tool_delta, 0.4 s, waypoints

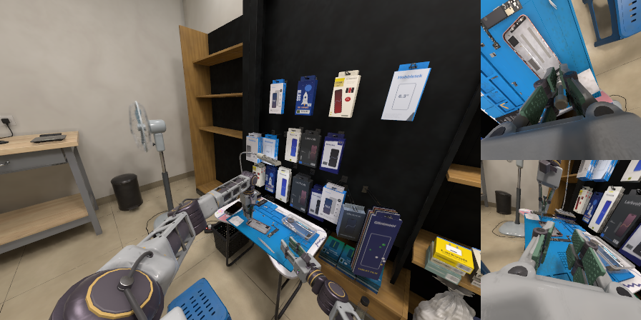R 216 610 556, -35 4 93, 94 0 35, 34. L 44 613 775, 0 100 0, -83 0 -56, 9. Camera 690, 0 34 94, 100 0 0

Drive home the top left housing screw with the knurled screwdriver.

R500500500500500500500 L497500502500500500492
